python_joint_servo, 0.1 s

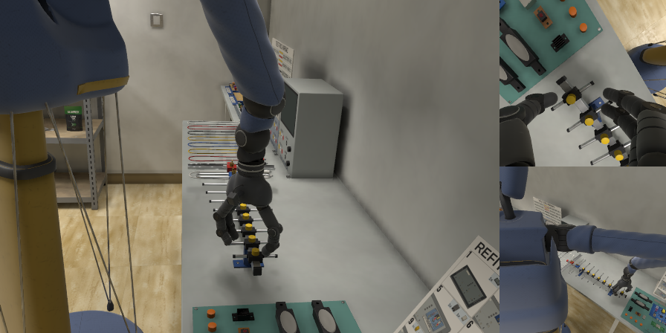R joints 64 123 -122 126 -36 -17 -13, 71 -689 119, -1 -1 -100, -8 100 -1, 77, tips 0 -55 173, 15 44 174, -15 44 174. Torso joints 911. Base. Camera -686 -1229 676, 76 54 -37, 60 -80 6
arm.servo_j([1.121, 2.138, -2.134, 2.200, -0.633, -0.298, -0.235])
arm.gripper.move(0.077)
arm.move_thumb(0.000, -0.055, 0.173)
arm.move_index(0.015, 0.044, 0.174)
arm.move_middle(-0.015, 0.044, 0.174)
torso.move(0.911)
base.move(0.000, 0.000, 0.000)

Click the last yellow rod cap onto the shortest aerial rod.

arm.servo_j([1.079, 2.213, -2.043, 2.267, -0.694, -0.266, -0.224])
arm.gripper.move(0.081)
arm.move_thumb(0.000, -0.055, 0.176)
arm.move_index(0.015, 0.046, 0.177)
arm.move_middle(-0.015, 0.045, 0.177)
